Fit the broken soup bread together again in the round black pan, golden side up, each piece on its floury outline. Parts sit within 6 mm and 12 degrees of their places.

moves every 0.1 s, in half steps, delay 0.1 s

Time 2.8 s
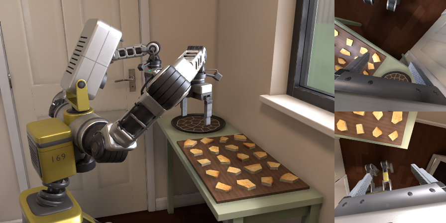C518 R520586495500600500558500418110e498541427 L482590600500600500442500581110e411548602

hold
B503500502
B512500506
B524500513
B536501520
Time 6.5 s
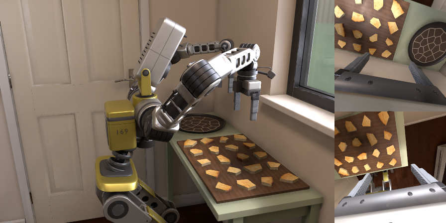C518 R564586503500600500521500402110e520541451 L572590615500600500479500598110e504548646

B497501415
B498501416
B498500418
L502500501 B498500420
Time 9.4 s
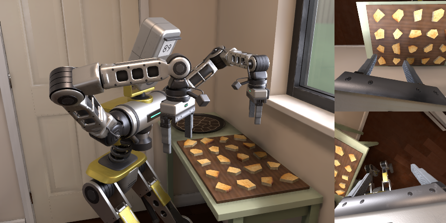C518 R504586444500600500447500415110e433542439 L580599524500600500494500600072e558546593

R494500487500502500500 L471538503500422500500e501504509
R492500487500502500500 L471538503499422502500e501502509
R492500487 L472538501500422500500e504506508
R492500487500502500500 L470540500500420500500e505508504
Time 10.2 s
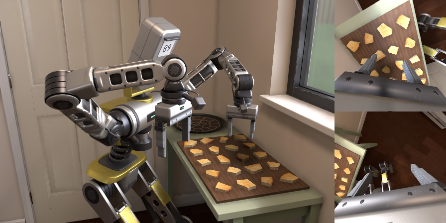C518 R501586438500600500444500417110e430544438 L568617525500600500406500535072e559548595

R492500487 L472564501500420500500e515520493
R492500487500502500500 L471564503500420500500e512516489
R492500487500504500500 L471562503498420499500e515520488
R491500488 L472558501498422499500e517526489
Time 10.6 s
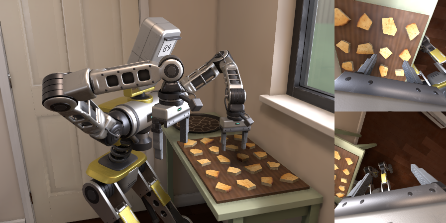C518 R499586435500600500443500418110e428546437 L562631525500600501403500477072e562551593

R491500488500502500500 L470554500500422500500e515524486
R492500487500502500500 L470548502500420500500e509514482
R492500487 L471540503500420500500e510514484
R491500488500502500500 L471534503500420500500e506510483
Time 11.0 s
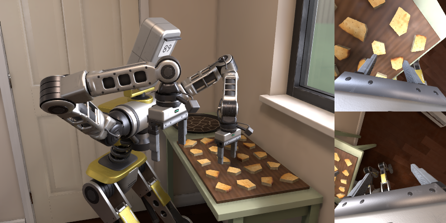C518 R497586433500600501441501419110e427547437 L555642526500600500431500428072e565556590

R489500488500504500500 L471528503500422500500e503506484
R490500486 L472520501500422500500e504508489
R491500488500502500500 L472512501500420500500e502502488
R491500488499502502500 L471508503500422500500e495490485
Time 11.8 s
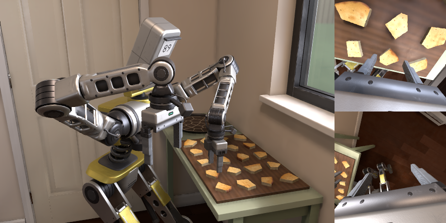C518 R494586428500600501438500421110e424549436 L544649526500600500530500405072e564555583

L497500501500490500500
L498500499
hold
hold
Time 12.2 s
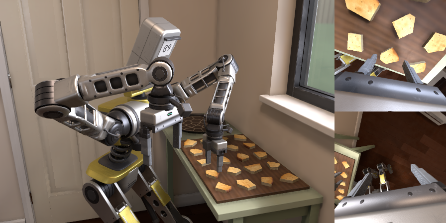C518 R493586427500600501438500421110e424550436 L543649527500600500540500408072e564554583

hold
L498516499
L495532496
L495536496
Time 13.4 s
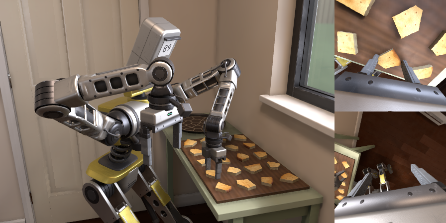C518 R493586427500600501438500421110e424549436 L542657526499600500540500408062e566558578

hold
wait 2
L500482500
L504466506500502500500
L524466528500506500500e506502561
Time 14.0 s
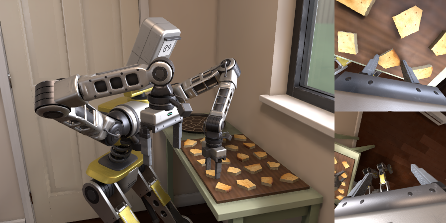C518 R493586427500600501438500421110e424549436 L542656526499600500540500408061e565557579

L545474552500508500500e518532600
L565486580500512500500e521566639
L579496600500516500500e506586657
L579502613500518500500e482590661
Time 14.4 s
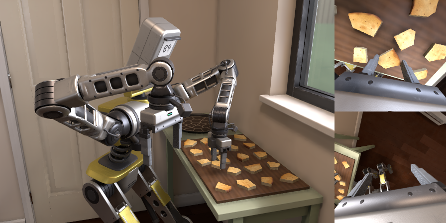C518 R493586427500600501438500421110e424550436 L551650536500600500534500406061e568563599

L575502619501518498500e457578648
L565500622503518499500e439574638
L557500626503516499500
L549500632502516501500
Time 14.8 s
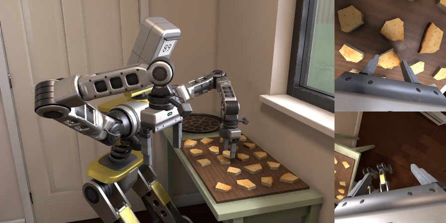C518 R493586427500600501438500421110e424549435 L567650561499600499522500402061e560581631

L540500633500518500500
L527500635501518498500
L516500637503518499500e394572560
L505500637503518499500e393572545
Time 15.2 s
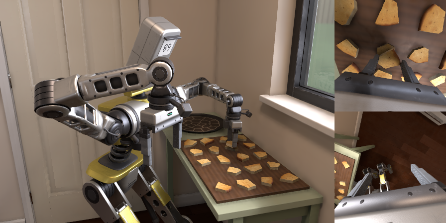C518 R493586427500600501438500421110e424549435 L575650589499600499510500400061e539595652

L495500636500518500500
L480500635500518500500e391528527
L469500636502518501500e395498522
L462500633503518499500e392482517
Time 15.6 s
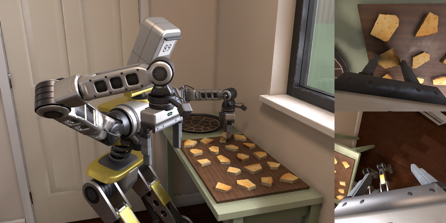C518 R493586427500600501438500421110e424549436 L574650618499600499497499400061e516607660

L454500630501518498500e396484508
L445508627500518500500e400478501
L441518619502516501500
L443522603503514499500
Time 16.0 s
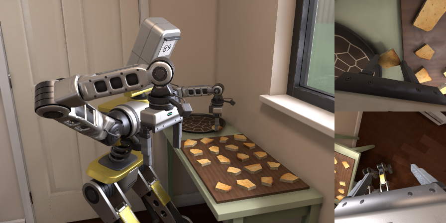C518 R493586427500600501438500421110e424549436 L563651646499600499484499401061e494604662

L450518582503514499500
L464510553502510501500
L481504531e485506495
L491502514500502500500e491506497
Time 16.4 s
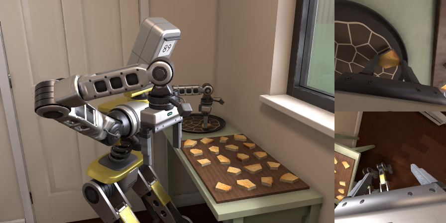C518 R493586427500600501438500421110e424549436 L553655663499600500475500403061e481601660

Le498500499
hold
hold
hold
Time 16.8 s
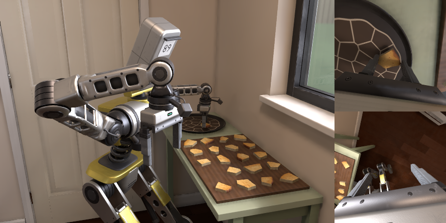C518 R493586427500600501438500421110e424549436 L552655665499600500474500403061e480602659

L503508499
L505516498
L505520498
L503518499
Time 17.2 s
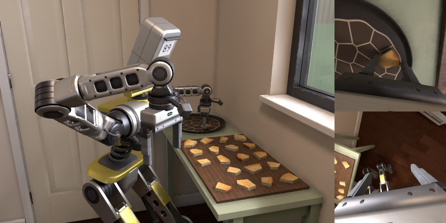C518 R493586427500600501438500421110e424549436 L552657665499600500474500403061e481602659

L500512500
L500506500
hold
L500500500500500500505
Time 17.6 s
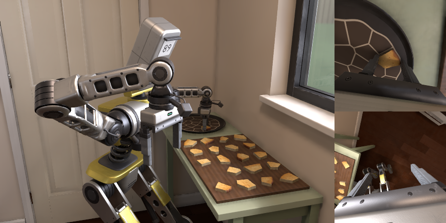C518 R493586427500600501438500421110e424549436 L553659665499600500474500403061e481603660

hold
hold
hold
L500488500500502500500
L502474494500506500500e502498501
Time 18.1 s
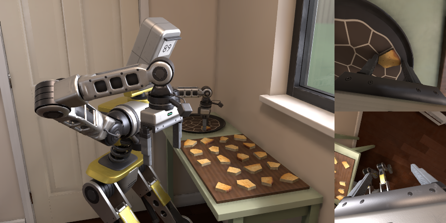C518 R493586427500600501438500421110e424549436 L553659665500600500474500403066e481603660

L516472467500522500500e518498504
L534478438500542500500e531496509
L549480409501562498500e551496512
L560480390501576498500e574492513
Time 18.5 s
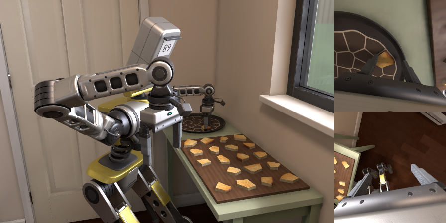C518 R493586427500600500438500421110e424549436 L556654658500600501459500409066e484602660

L563480380501582498500e594488510
L564482378501584498500e604484505
L563490380501584498500e609484498
L563496380501584498500e617486486
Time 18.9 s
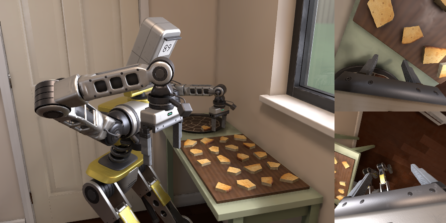C518 R493586427500600500438500421110e424550436 L569650634502600501415502447066e503600663

L564500378501584498500e621484475
L564500378501582498500e627480460
L563500380503582499500
L565500381501582498500
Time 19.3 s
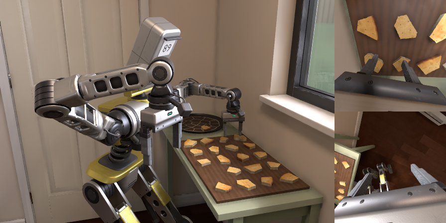C518 R493586427500600500438500421110e424549436 L582650608503600501400503507066e529596657

L564504378501584496500
L563510380503582497500
L555510396503572497500
L544508416503558499500
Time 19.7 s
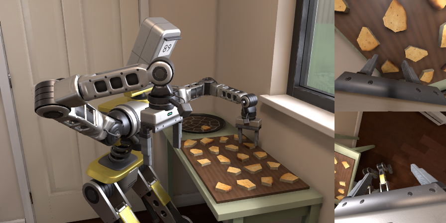C518 R493586427500600500438500421110e424549436 L596651582505600501422503563066e553592641

L531504443501540498500e536490453
L518502466501522498500
L509500486501510498500
hold
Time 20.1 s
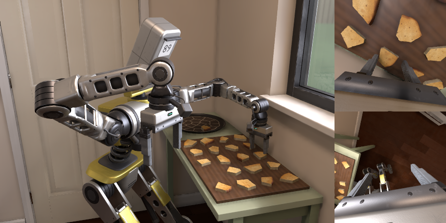C518 R493586427500600501438500421110e424550436 L603652569506600501446502584066e562590630

hold
hold
hold
L499516502
L499530502
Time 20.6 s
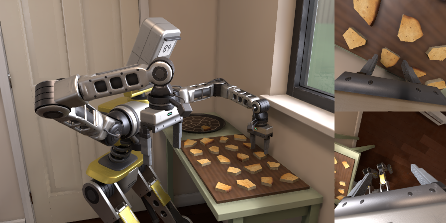C518 R493586427500600501438500421110e424550436 L603652569506600501447502585066e563590629

L499526502
L500512500
hold
hold
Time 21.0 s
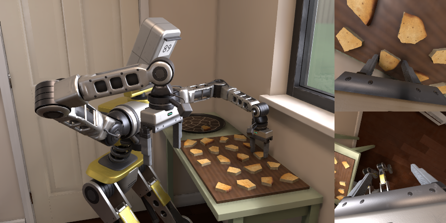C518 R493586427500600501438500421110e424550436 L603656569506600501447502585066e563591629

L500500500498500499487
hold
hold
hold
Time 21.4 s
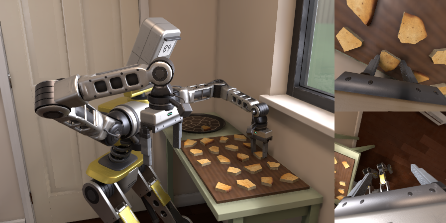C518 R493586427500600501438500421110e424550436 L603657569506600500447503585056e562591630

hold
hold
L500482500
L499466504500496500500
L491464518499478502500
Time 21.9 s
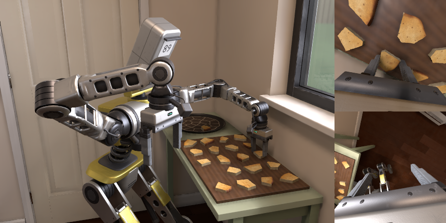C518 R493586427500600501438500421110e424550436 L603654569506600500447503585055e562591630

L484474535497458501500
L476486555496438501500
L470496568495426502500
L469500572495420502500
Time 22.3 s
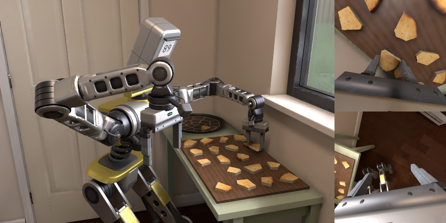C518 R493586427500600501438500421110e424550436 L599650578506600500421504561055e558591636

L469500572495418502500
L470500574495418502500
L472500575495418502500
L472500573497418503500
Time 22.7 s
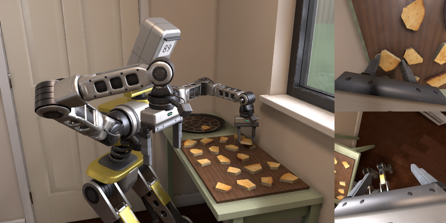C518 R493586427500600501438500421110e424550436 L593650593504600499400504505055e545593648

L472500573497418503500
L474502574497418503500e436512533
L474500574497418503500e435516528
L476500574497418503500e439516523
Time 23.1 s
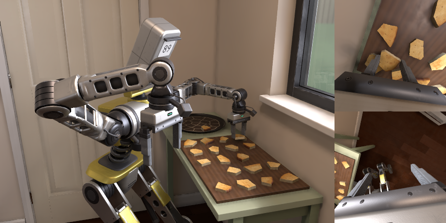C518 R493586427500600501438500421110e424550436 L587650609503600498415502447055e532595656

L478500575497418503500e440514519
L477502577497418503500
L477500577497418503500
L478500575499418504500
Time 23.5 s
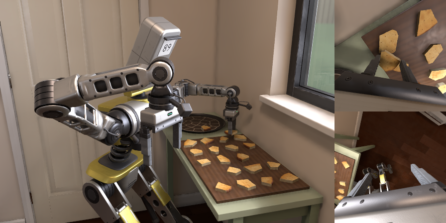C518 R493586427500600501438500421110e424549435 L582650625503600497460498408055e519598660

L480500576498418506500e455508508
L482500576498418506500e460510505
L482500576498418506500e463506504
L484498577499418504500e470502502
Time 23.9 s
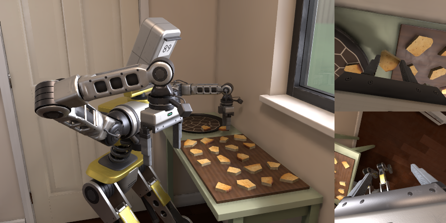C518 R493586427500600501438500421110e424550436 L578650641501600496520496402055e509600662

L484500577499418504500e472506501
L484500577501420504500e477506500
L484504577500420506500e483502500
L486508578500418506500e489498500
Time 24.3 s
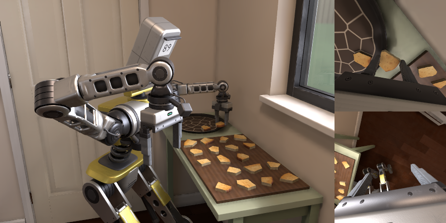C518 R493586427500600500438500421110e424549435 L574650658500600495572497431055e502601662

L487512578500418506500e494500500
L490516577500418506500e498500499
L489518574500420506500e504502499
L491514567501432504500e511504500
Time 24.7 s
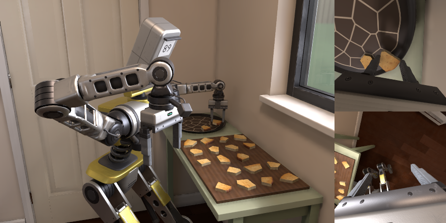C518 R493586427500600501438500421110e424550436 L571653674499600494599500485055e501601662

L493508555501444504500
L496504535501462503500
L497502520501478503500
L499500510502490501500
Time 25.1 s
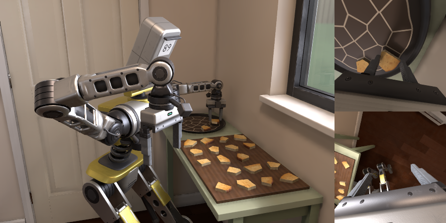C518 R493586427500600500438500421110e424549435 L570654684498600494598503521055e503601662

hold
hold
hold
L501508498
L501516498
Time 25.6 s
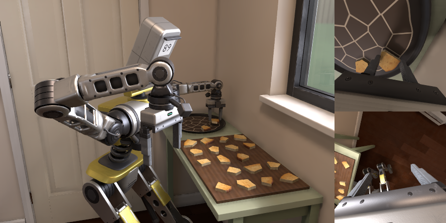C518 R493586427500600501438500421110e424549435 L570654685498600494597503524055e504600662

L501520498
L500518500
L500512500
L500508500
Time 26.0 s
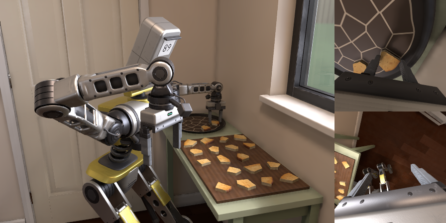C518 R493586427500600501438500421110e424549435 L570658685498600494597503524055e504601662

hold
L500500500500500500505
hold
hold
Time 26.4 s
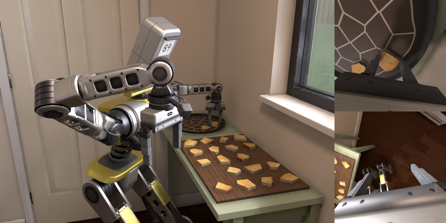C518 R493586427500600501438500421110e424549435 L570659685498600494597503523060e504601662

hold
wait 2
L501486498
L503474492
L509472467500506500500e496504499
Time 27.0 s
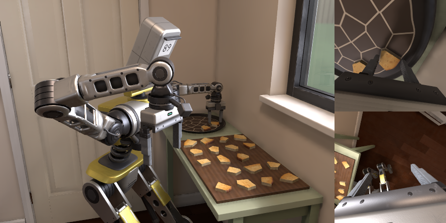C518 R493586427500600500438500421110e424549435 L570657685498600494597503524060e504601662

L518478436501512498504e494504500
L527480404501518496500e500504500
L532482384501522498500
L536482373499522496500
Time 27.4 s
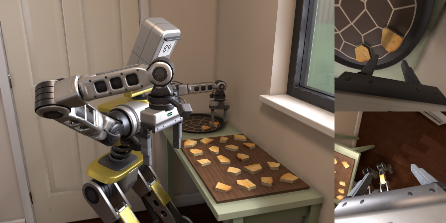C518 R493586427500600501438500421110e424550436 L574652669499600495599501514064e503601662

L537486371501522496500
L536490373501524496500e551496494
L536496373501524498500e560498491
L536500373501522498500
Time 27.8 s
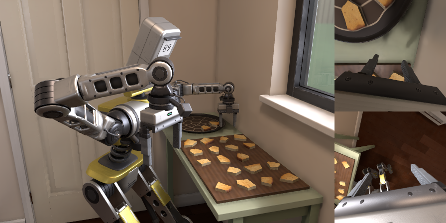C518 R493586427500600500438500421110e424549436 L582650642501600497600499497064e510600662

L536500373501522496500
L536500373501524496500
L536500373501524496500
L536500373501522496500
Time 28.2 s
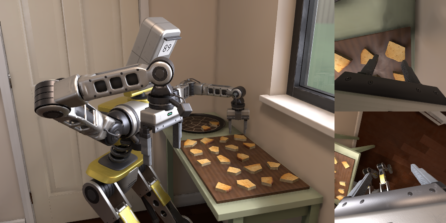C518 R493586427500600500438500421110e424549436 L590650615503600498598497480064e526597658

L536500373501522496500
L536500373501524496500
L538500373501524498500
L536500373501522498500e585478413
